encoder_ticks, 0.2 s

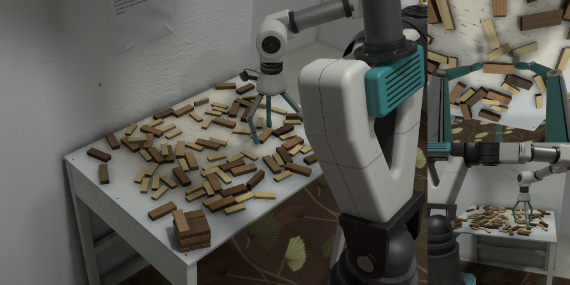R joints 101 68 -108 103 -97 71 -39, 505 -334 15, -7 -2 -100, -26 -96 4, 145, tips 0 -49 200, 43 25 199, -119 69 177. Torso joints 141. Base. Camera -222 681 881, 55 -59 -59, -73 -69 1
3195,2821,824,3215,945,2861,1609,145,0,-49,200,43,25,199,-119,69,177,141,0,0,2048

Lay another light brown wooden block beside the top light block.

3195,2821,824,3215,945,2861,1609,139,0,-44,200,39,22,199,-119,69,177,141,0,0,2048
